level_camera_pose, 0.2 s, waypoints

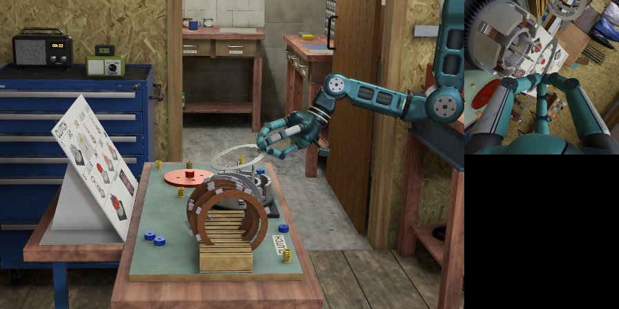R 82 432 1606, -86 27 -43, -24 -96 -11, 0, tips 0 -9 152, 5 3 151, -6 3 149. Base. Camera 597, 0 27 96, 100 -2 0
R521608651414527457476404489000t500500500i500500500m500500500 B500500500

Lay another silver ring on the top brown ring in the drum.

R521610651413526457476404489038t500531476i469480469m529483472
